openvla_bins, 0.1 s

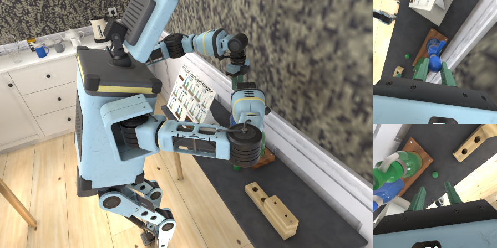R 245 42 1090, 11 79 60, -16 61 -77, 48. L 241 -179 1212, 11 79 61, 75 -47 47, 29. Base. Camera 941, -11 -79 -61

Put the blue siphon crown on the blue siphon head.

128 128 128 128 128 128 112 128 128 128 128 128 128 0 128 128 128
